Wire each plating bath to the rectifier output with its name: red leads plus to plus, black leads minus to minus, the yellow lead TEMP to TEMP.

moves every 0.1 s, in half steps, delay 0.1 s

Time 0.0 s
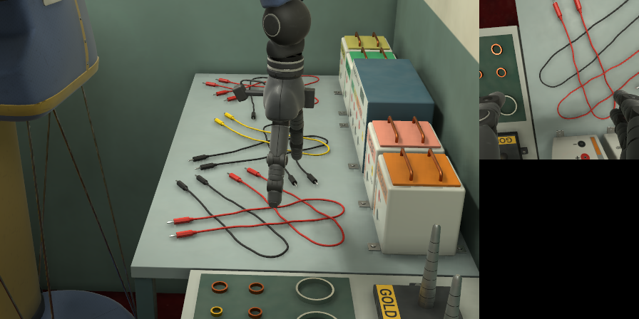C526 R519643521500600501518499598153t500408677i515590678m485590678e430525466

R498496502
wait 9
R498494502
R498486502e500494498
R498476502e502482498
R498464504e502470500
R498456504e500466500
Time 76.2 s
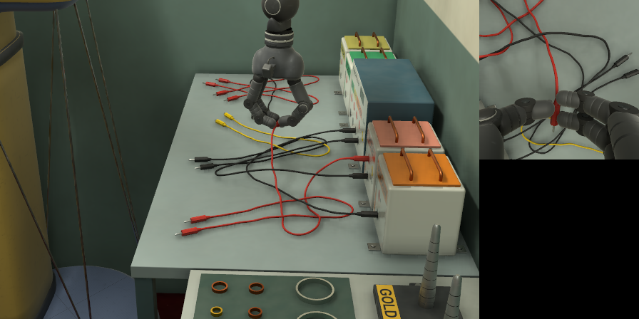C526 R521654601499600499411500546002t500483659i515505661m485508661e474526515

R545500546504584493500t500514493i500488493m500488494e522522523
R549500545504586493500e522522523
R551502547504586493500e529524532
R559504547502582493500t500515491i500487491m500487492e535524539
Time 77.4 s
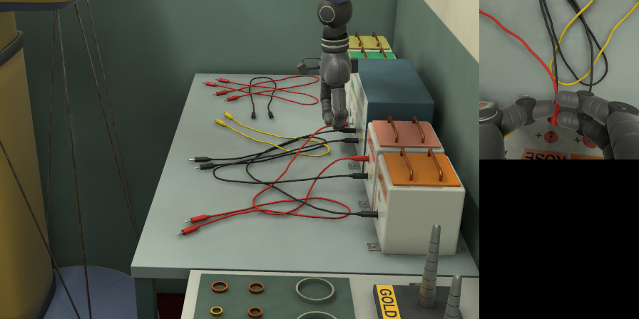C526 R554661619507600500496500600001t500483659i515505662m485508661e492537536

hold
R502496501502506500500t500520487i500483488m500483489
R507496502502512500500
R508496500
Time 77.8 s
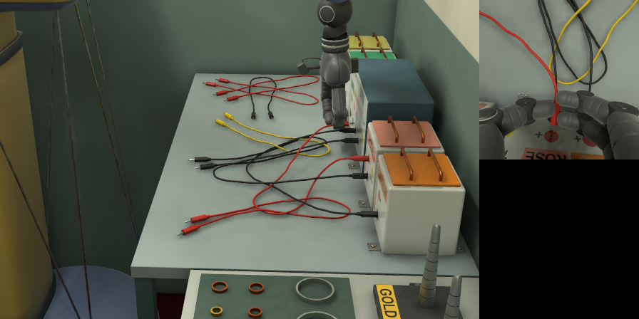C526 R555661619507600500500500600001t500483660i515505662m485508661e492537536

R509500502t500521486m500481489
R509502502
R509502502t500522485i500482487m500481488
R509500502
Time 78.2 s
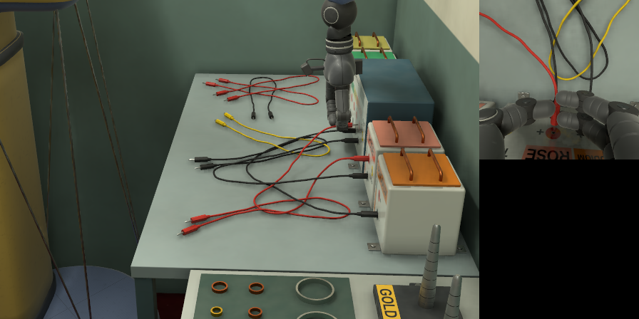C526 R557662619507600500501500600001t500483660i515505662m485508662e493538536

R509496502t500523484i500481486m500480487
R509494502
R511494501
R515492502t500524483i500480485m500479486
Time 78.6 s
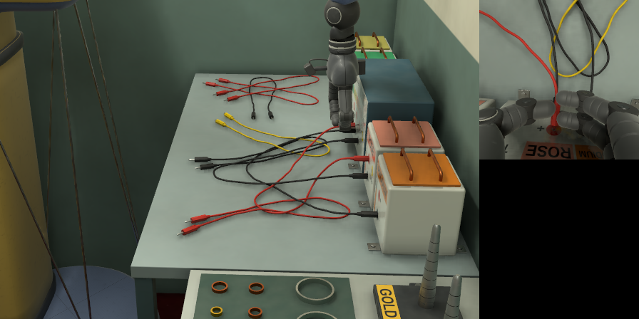C526 R559662619507600500501500600000t500484660i515505662m485508661e493538537

R515490502
R517490502
R519490501
R521488501
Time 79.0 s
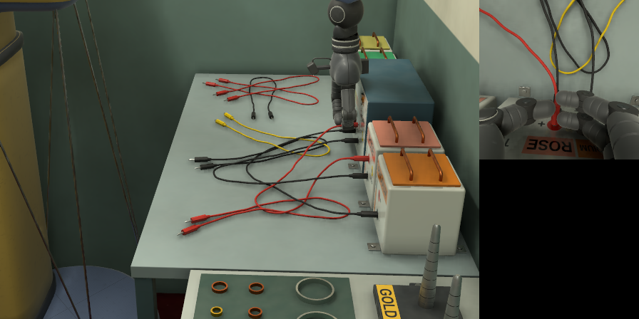C526 R561661619507600500501500600000t500483660i515505661m485508662e494538538

hold
R515490502
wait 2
R509490502t500524483i500481486
R503490503t500517489i500489491m500487490
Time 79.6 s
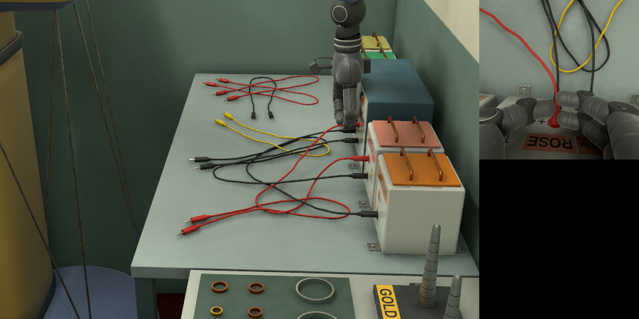C526 R561661619506600500501500600000t500484660i515505661m485508662e494538539

R501490504t500504495i500505496m500502496
Rt500496498i500514498m500511498
R501490504500500498500t500494499i500515499m500512498
R497488505t500493501i500513501m500511500
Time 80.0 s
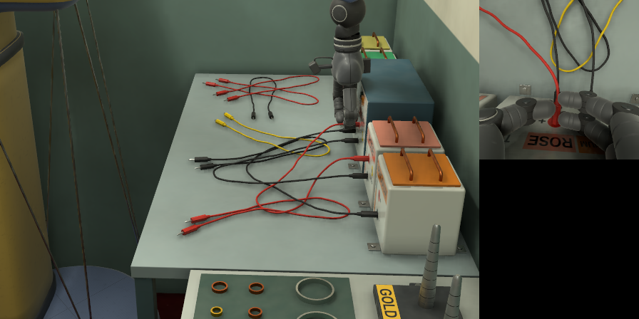C526 R562661619507600500502499600008t500482658i515512659m485513659e494537538

R483472504t500496501i500506501m500507501e496484491
R466454503t500499500i500501500m500502500e488472478
R432450509500504500500i500499500m500499500
R404458518500510500500t500501500
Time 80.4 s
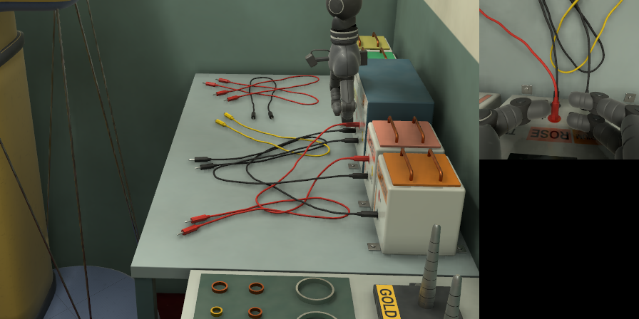C526 R557654619508600500502500600021t500477659i515521660m485521660e492532534

R401476542500530500500
R414494561500554502500e514518521
R430506575499566502500e532522544
R444506574499570502500e534528551
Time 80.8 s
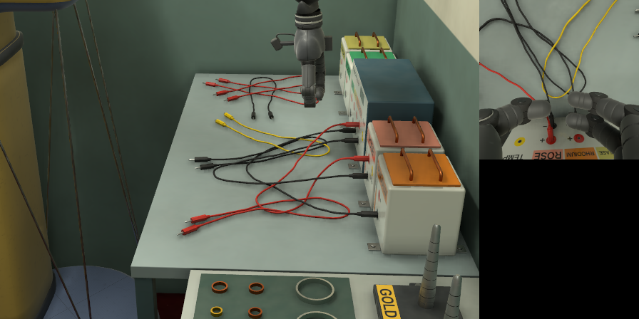C526 R537650628508600499530499595020t500478659i515520660m485520660e493535537

R451508574500572502500e534524553
R452510572500572500500e543496563
R453514574500572500500e544496569
R458514577500574500500e541502570
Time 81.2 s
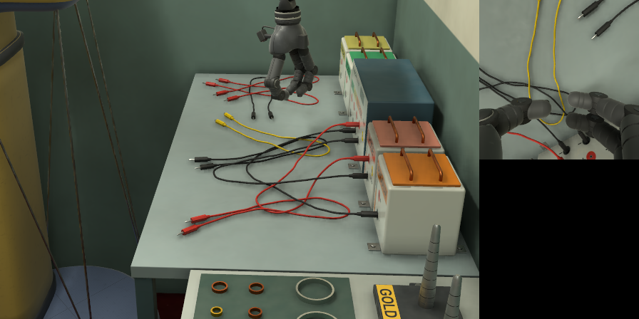C526 R527653644506600495574499567020t500478659i515520660m485520660e502536551

R465526581500572502500e546486585
R477536586500570502500e555460604
R488542583500554500500e546476600
R495540569500530500500e526510572
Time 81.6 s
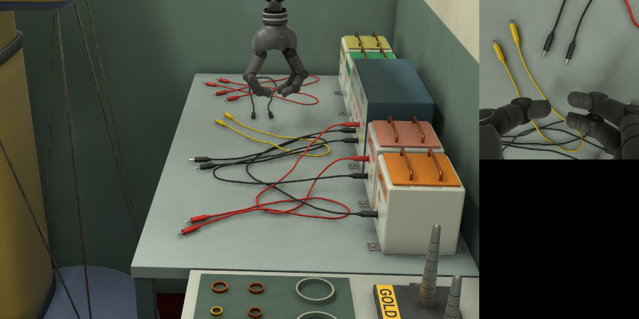C526 R520660661502600493598500521020t500478659i515520660m485520660e513532572

R497528546502512500500e511522543
R497514519
hold
hold
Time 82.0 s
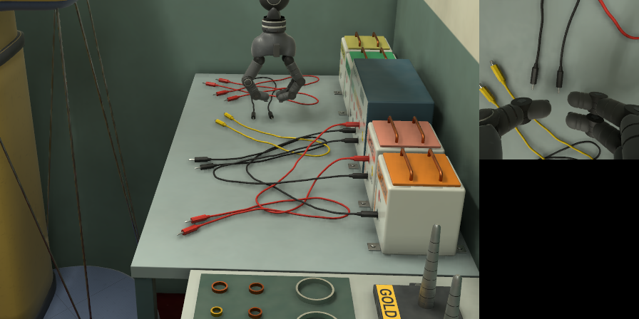C526 R520666669501600493599500512020t500478659i515520660m485520660e515534578

R499496502
hold
R498500507m500501501
R496516526500500506500
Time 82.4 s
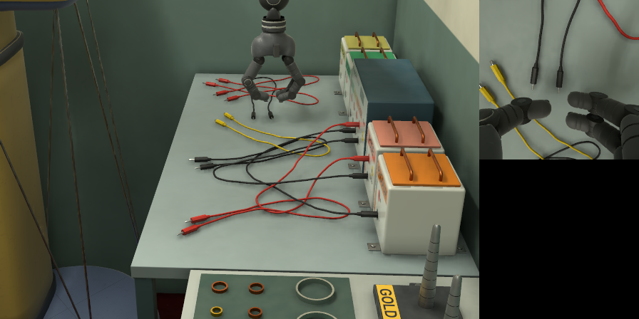C526 R520665669501600494599500513020t500478659i515520660m485520660e515535578

R493532545497498513500i500501500
R493546547497498513500
R493550539497498513500
R495544520
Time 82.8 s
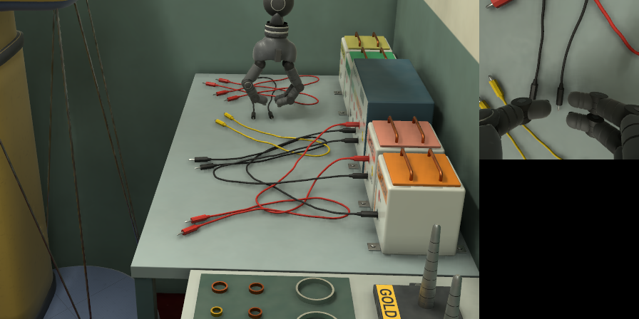C526 R519674677493599492599508513020t500478659i515521660m485521660e517543589

R496532507500498502500
R498516500
Ri500500501
Rt500505500i500497502m500495500
